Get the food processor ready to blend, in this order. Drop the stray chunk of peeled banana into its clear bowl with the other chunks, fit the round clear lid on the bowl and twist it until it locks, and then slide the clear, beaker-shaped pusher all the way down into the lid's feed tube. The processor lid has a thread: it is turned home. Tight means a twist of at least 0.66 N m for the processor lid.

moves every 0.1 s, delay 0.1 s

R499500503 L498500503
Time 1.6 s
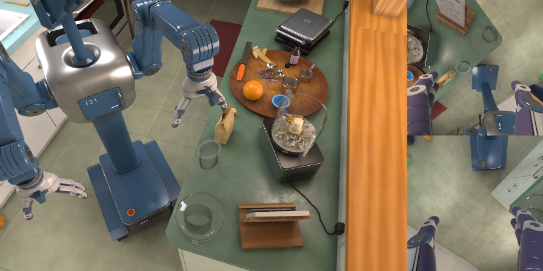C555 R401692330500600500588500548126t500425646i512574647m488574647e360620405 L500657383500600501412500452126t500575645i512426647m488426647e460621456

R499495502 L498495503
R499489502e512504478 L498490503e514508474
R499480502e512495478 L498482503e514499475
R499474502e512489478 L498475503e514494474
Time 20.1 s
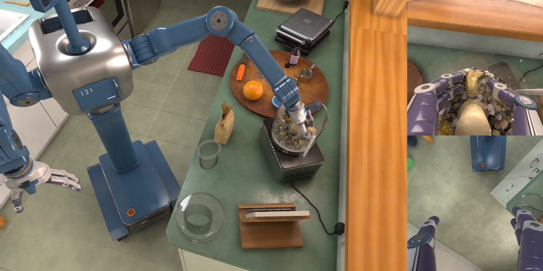C555 R401678330500600500588500548126t500425646i512574647m488574647e360606405 L606727422556582488480500402041t500530646i512472646m488472646e516645483

hold
hold
hold
hold
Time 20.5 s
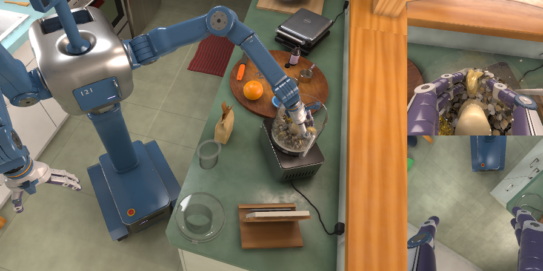C555 R401678330500600500588500548126t500425646i512574647m488574647e360606405 L606727422556582488480500402041t500530646i512472646m488472646e516645483

hold
hold
hold
hold
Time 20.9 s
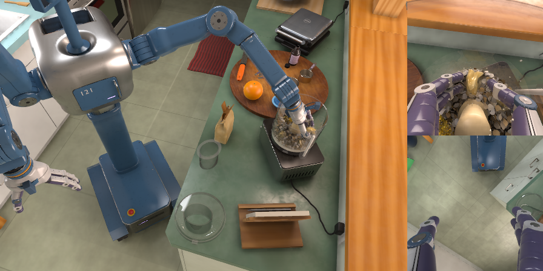C555 R401678330500600500588500548126t500425646i512574647m488574647e360606405 L606727422556582488480500402041t500530646i512472646m488472646e516645483

hold
hold
hold
hold
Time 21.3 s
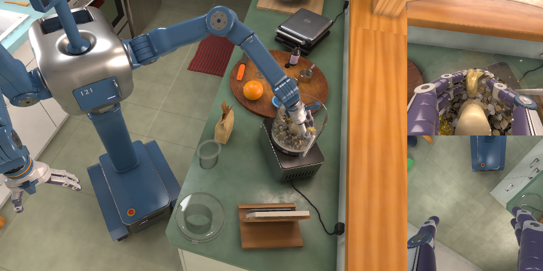C555 R401678330500600500588500548126t500425646i512574647m488574647e360606405 L606727422556582488480500402041t500530646i512472646m488472646e516645483

hold
hold
hold
hold
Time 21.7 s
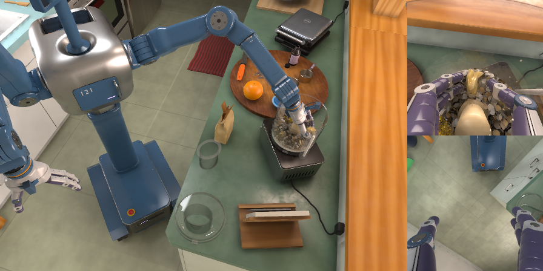C555 R401678330500600500588500548126t500425646i512574647m488574647e360606405 L606727422556582488480500402041t500530646i512472646m488472646e516645483

hold
hold
hold
hold
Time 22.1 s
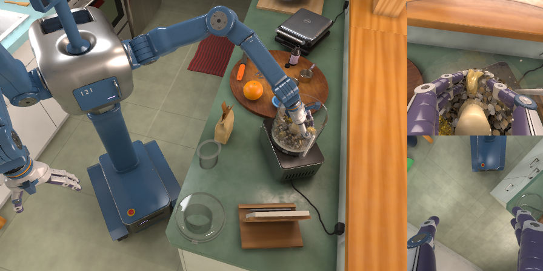C555 R401678330500600500588500548126t500425646i512574647m488574647e360606405 L606727422556582488480500402041t500530646i512472646m488472646e516645483

hold
hold
hold
hold
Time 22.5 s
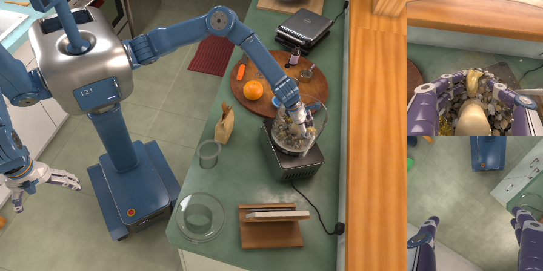C555 R401678330500600500588500548126t500425646i512574647m488574647e360606405 L606727422556582488480500402041t500530646i512472646m488472646e516645483

hold
hold
hold
hold
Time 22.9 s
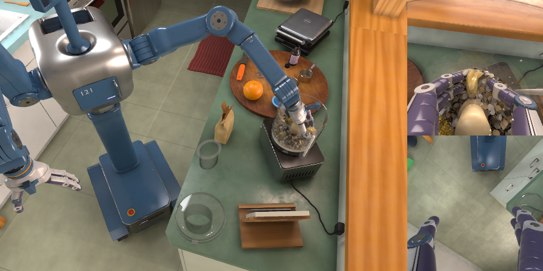C555 R401678330500600500588500548126t500425646i512574647m488574647e360606405 L606727422556582488480500402041t500530646i512472646m488472646e516645483

hold
hold
hold
hold
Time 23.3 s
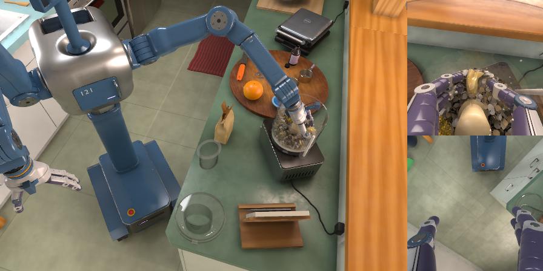C555 R401678330500600500588500548126t500425646i512574647m488574647e360606405 L606727422556582488480500402041t500530646i512472646m488472646e516645483

hold
hold
hold
hold
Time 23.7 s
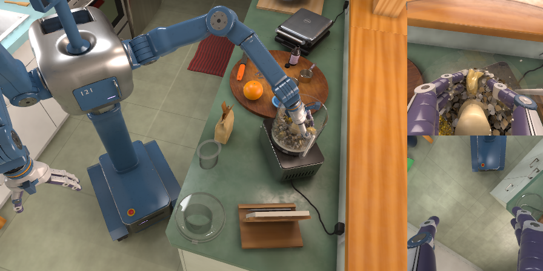C555 R401678330500600500588500548126t500425646i512574647m488574647e360606405 L606727422556582488480500402041t500530646i512472646m488472646e516645483

hold
hold
hold
hold
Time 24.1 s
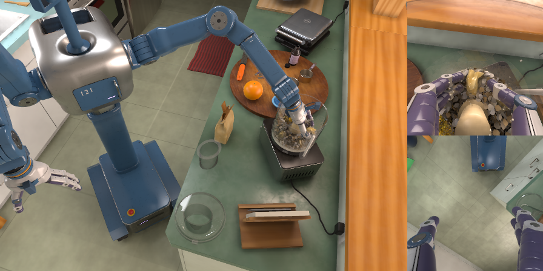C555 R401678330500600500588500548126t500425646i512574647m488574647e360606405 L606727422556582488480500402041t500530646i512472646m488472646e516645483

hold
hold
hold
L495488507
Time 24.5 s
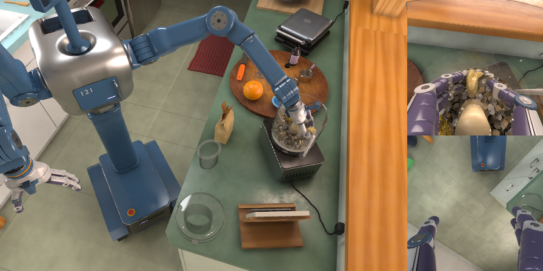C555 R401678330500600500588500548126t500425646i512574647m488574647e360606405 L606727422556582488480500402041t500530646i512472646m488472646e516645483

L495476508
L494463508
L493454508
L490448508
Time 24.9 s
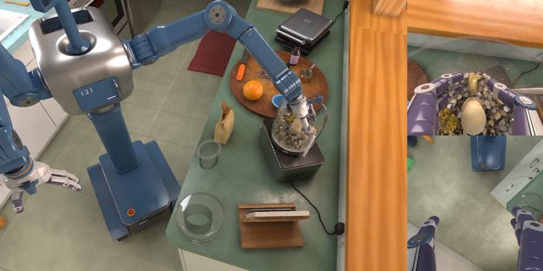C555 R401678330500600500588500548126t500425646i512574647m488574647e360606405 L605714422556582488480500402041t500530646i512472646m488472646e513641487

L487445508501499501500t500506499i500494500m500494500
L482448504502499503500t500518499i500482500m500482500
L477453497502499504500t500528500i500471500m500471500
L469467485503499505500t500524500i500473500m500472500
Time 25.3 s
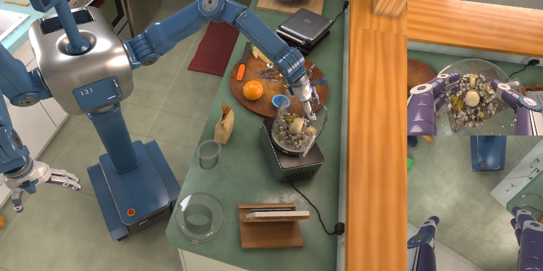C555 R401678330500600500588500548126t500425646i512574647m488574647e360606405 L599693421554583489480500402073t500546646i512456647m488456647e508632489

L463481473503499506500t500518500
L458493466502500506500
L457499465501501505500t500504500i500497500
L457504467501500505500
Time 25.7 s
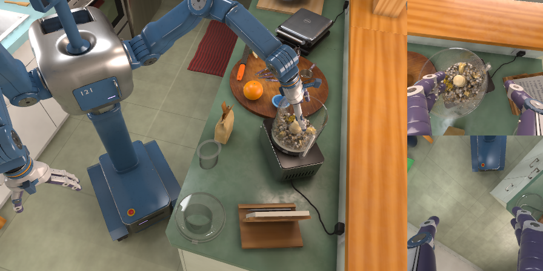C555 R401678329500600500588500548126t500425646i512574647m488574647e360606405 L583688407548587492480502402107t500563646i512439647m488438647e500624477

L456506468502500505500
L456508470501500505500
L456509469501500505500
L455510469501499504500
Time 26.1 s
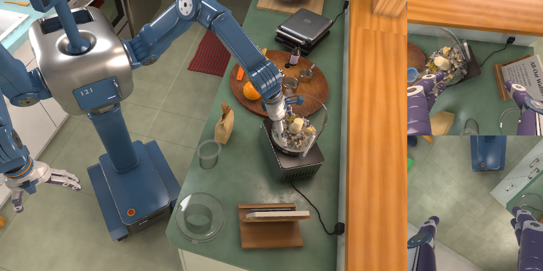C555 R401678330500600500588500548126t500425646i512574647m488574647e360606405 L566691392543590494480503402108t500563646i512438647m488438647e491620465

L455511469501499504500
L456511470500499504500
L456511470500499504500
L455511470500499503500
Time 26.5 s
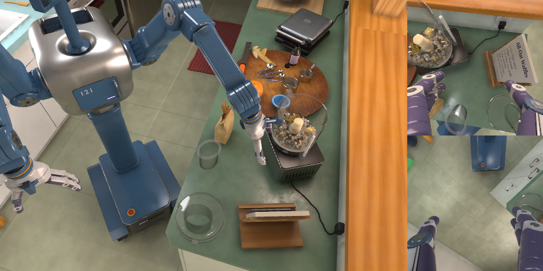C555 R401678330500600500588500548126t500425646i512574647m488574647e360606405 L548695378539592496481504402108t500563646i512438647m488438647e481619452

L454512470500499503500
L454513469499500504500
L455514470499500504500
L456515471499501504500
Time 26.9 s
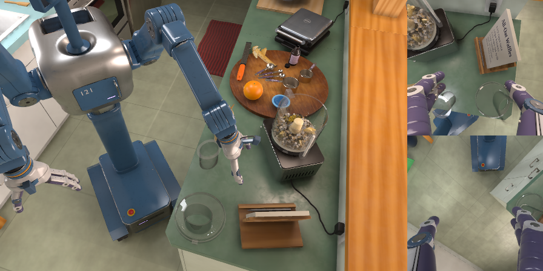C555 R401678330500600500588500548126t500425646i512574647m488574647e360606405 L530701365535594497482504402108t500563646i512438647m488438647e469621440

L455517471499501504500
L456519471498501504500
L456524473498501504500
L459528475499502504500
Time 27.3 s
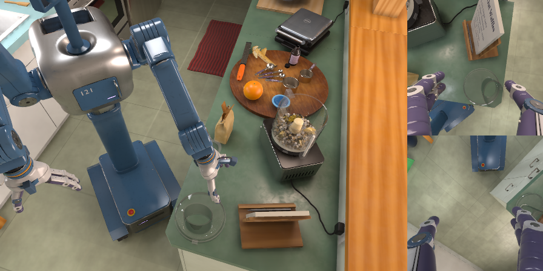C555 R401678330500600500588500548126t500425646i512574647m488574647e360606405 L512709352530595496481502402108t500563646i512438647m488438647e459627430

L462532477499502505500
L468536481499501505500
L475537486499500504500
L485527494499500503500
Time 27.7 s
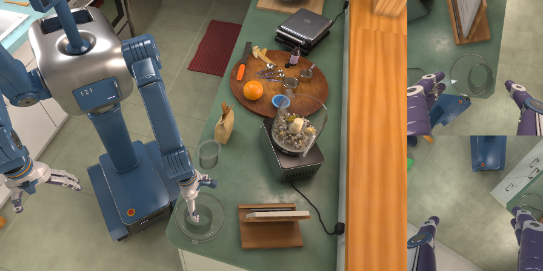C555 R401678330500600500588500548126t500425646i512574647m488574647e360606405 L499724343525597496480501402108t500563646i512438647m488438647e455636421

L493514500
L498503503
hold
L498499503
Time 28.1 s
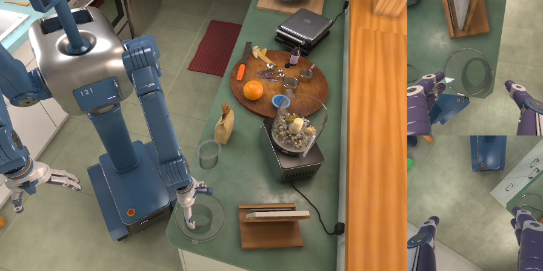C555 R401678330500600500588500548126t500425646i512574647m488574647e360606405 L498728343524597495480500402108t500563646i512438647m488438647e455638420

hold
hold
hold
hold
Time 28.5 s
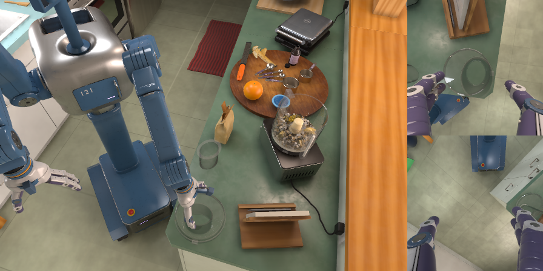C555 R401678330500600500588500548126t500425646i512574647m488574647e360606405 L498728342524597495480500402108t500563646i512438647m488438647e455638420

hold
hold
hold
hold
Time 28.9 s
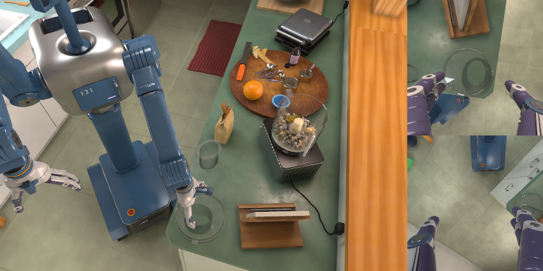C555 R401678330500600500588500548126t500425646i512574647m488574647e360606405 L498728343524597495480500402108t500563646i512438647m488438647e455638420

hold
hold
hold
hold
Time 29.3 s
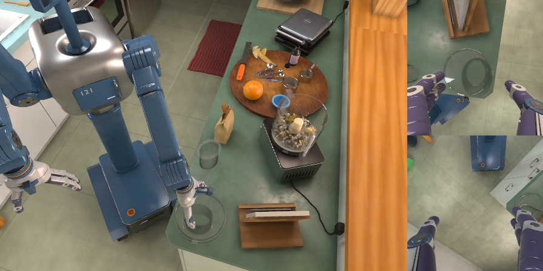C555 R401678330500600500588500548126t500425646i512574647m488574647e360606405 L498728342524597495480500402108t500563646i512438647m488438647e455638420

hold
hold
hold
hold
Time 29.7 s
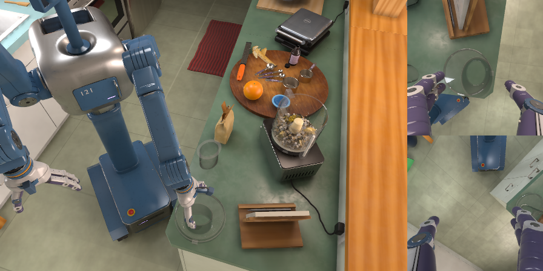C555 R401678330500600500588500548126t500425646i512574647m488574647e360606405 L498728342524597495480500402108t500563646i512438647m488438647e455638420

hold
hold
hold
hold
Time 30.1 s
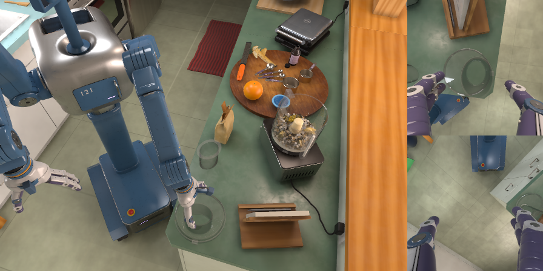C555 R401678330500600500588500548126t500425646i512574647m488574647e360606405 L498728342524597495480500402108t500563646i512438647m488438647e455638420

hold
hold
hold
hold
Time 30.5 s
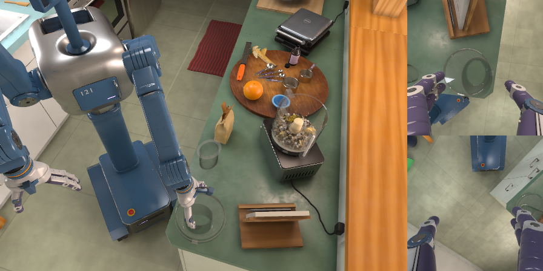C555 R401678330500600500588500548126t500425646i512574647m488574647e360606405 L498728342524597495480500402108t500563646i512438647m488438647e455638420

hold
hold
hold
hold
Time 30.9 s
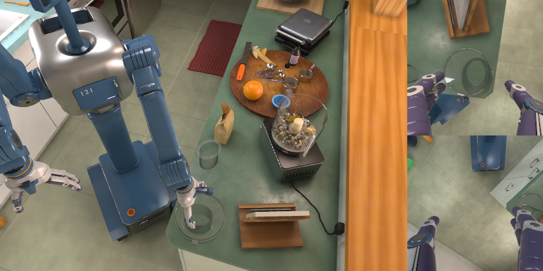C555 R401678330500600500588500548126t500425646i512574647m488574647e360606405 L498728342524597495480500402108t500563646i512438647m488438647e455638420

hold
hold
hold
hold
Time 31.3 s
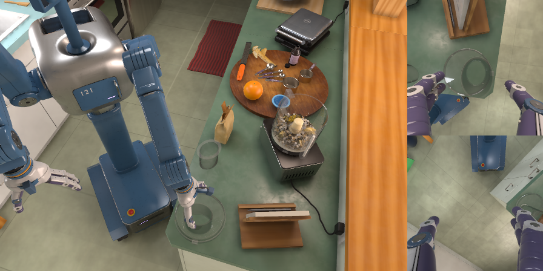C555 R401678330500600500588500548126t500425646i512574647m488574647e360606405 L498728342524597495480500402108t500563646i512438647m488438647e455638420

hold
hold
hold
hold
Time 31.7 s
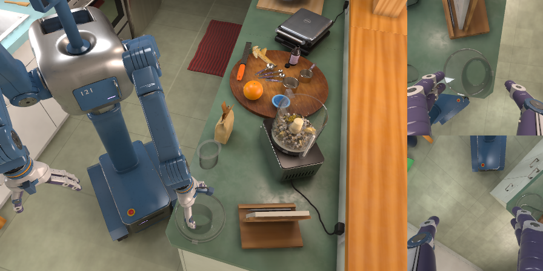C555 R401678330500600500588500548126t500425646i512574647m488574647e360606405 L498728342524597495480500402108t500563646i512438647m488438647e455638420

hold
hold
hold
hold
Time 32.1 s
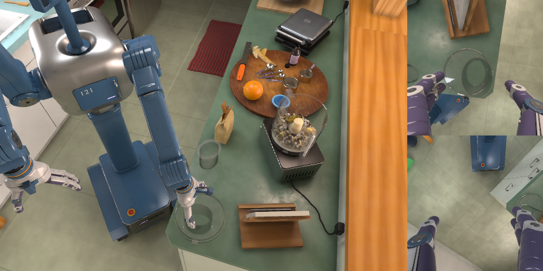C555 R401678330500600500588500548126t500425646i512574647m488574647e360606405 L498728342524597495480500402108t500563646i512438647m488438647e455638420

L498506502500500499500
L498514502500500498500
L497523502499500497500
L497527501499499496500
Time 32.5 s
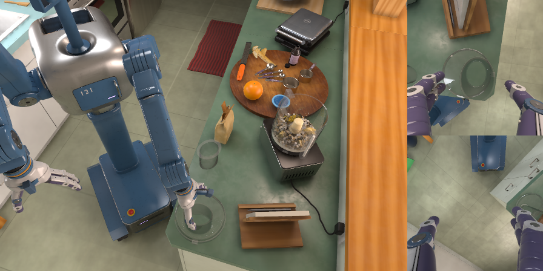C555 R401678330500600500588500548126t500425646i512574647m488574647e360606405 L498733342526596495481500402108t500563646i512438647m488438647e455640419

L498530501499499495500
L498528501499499495500
L498524503499500496500
L497516503499500497500
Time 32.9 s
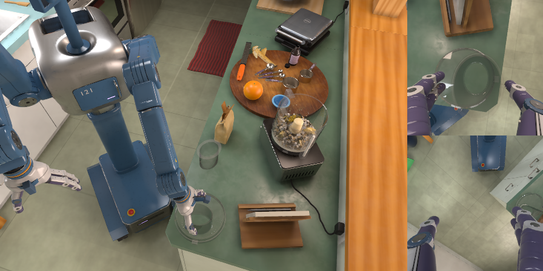C555 R401678330500600500588500548126t500425646i512574647m488574647e360606405 L498745342532594495482501402108t500563646i512438647m488438647e454647415

L497507502
hold
hold
Lt500493500i500506500m500506500
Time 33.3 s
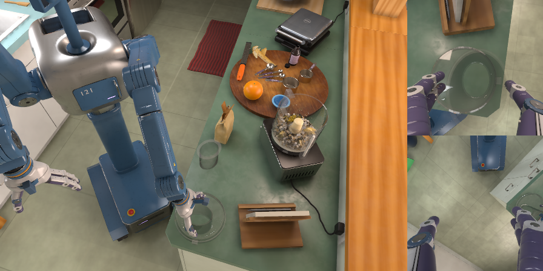C555 R401678330500600500588500548126t500425646i512574647m488574647e360606405 L498747342534594495483501402108t500563646i512438647m488438647e454648415

Lt500487500i500512500m500512500
Li500512500m500512500
Li500512500m500512500
Lt500497500i500512500m500512500
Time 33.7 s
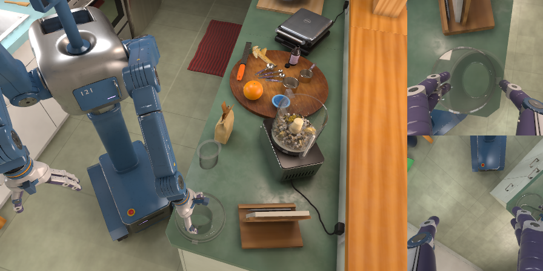C555 R401678330500600500588500548126t500425646i512574647m488574647e360606405 L498747342534594495482501402084t500551646i512451647m488451647e454648415

Lt500506500i500512500m500512500
Lt500509500i500512500m500512500
Lt500493500i500505500m500505500
Lt500477499i500511499m500511499
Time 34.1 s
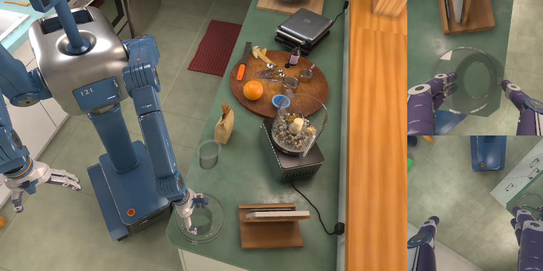C555 R401678330500600500588500548126t500425646i512574647m488574647e360606405 L498747342534594495482501402076t500556646i512463647m488463647e454648415

Lt500465496i500518496m500518496
Lt500466495i500523495m500523495
Lt500464493i500528493m500529493
hold
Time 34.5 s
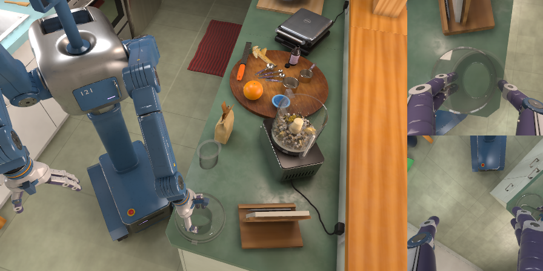C555 R401678330500600500588500548126t500425646i512574647m488574647e360606405 L498747342534594495483501402070t500550645i512462647m488462647e454648415

hold
Lt500465494
hold
L499499502
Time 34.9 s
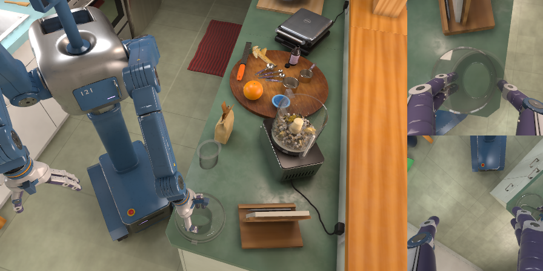C555 R401678330500600500588500548126t500425646i512574647m488574647e360606405 L498747342534594495483501402070t500549645i512462647m488462647e454648415

hold
L498498502
hold
hold
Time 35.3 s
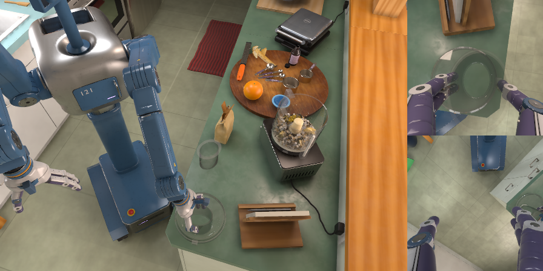C555 R401678330500600500588500548126t500425646i512574647m488574647e360606405 L499747342534594495483501402070t500549645i512462647m488462647e454648415

hold
L498496502
L499486503
L501472505
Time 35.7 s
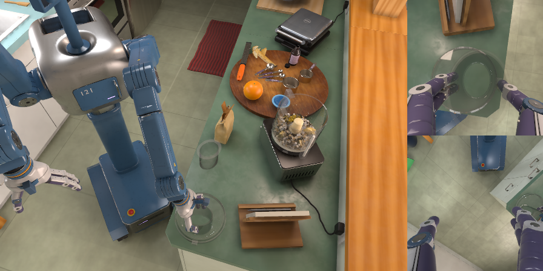C555 R401678330500600500588500548126t500425646i512574647m488574647e360606405 L499746342534594495483501402070t500549645i512462647m488462647e454647415

L502457509500500500500
L504446514501500500500
L505442519502500501500
L507444522503501501500
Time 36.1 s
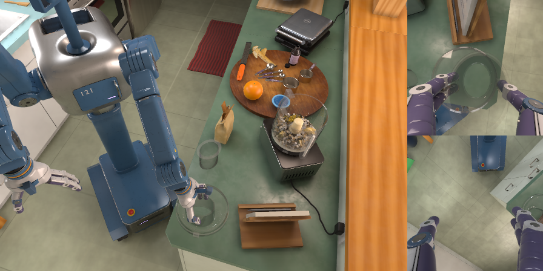C555 R401678330500600500588500548126t500425646i512574647m488574647e360606405 L501726346534594496483502401070t500549645i512463647m488462647e453635422

L512447524504501500500
L516449525
L521451526503501500500
L525453527503502499500
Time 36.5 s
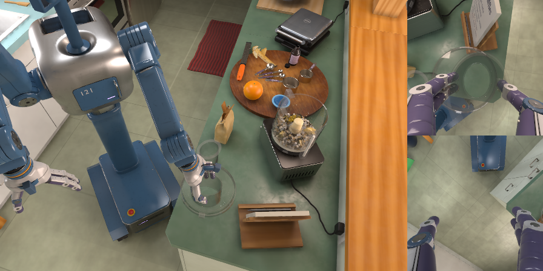C555 R401678329500600501588500548126t500425646i512574647m488574647e360606405 L508706355533594499482505402070t500549645i512463647m488462647e455623432

L529457527
L532458527502502498500
L535460527
L537463528501502498500
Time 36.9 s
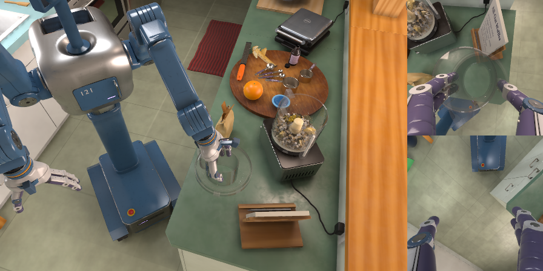C555 R401678330500600500588500548126t500425646i512574647m488574647e360606405 L521689366534594500479508403070t500549645i512463647m488462647e462617442

L539467528501502498500
L542469529500502498500
L544472530500502498500
L544475531500502498500
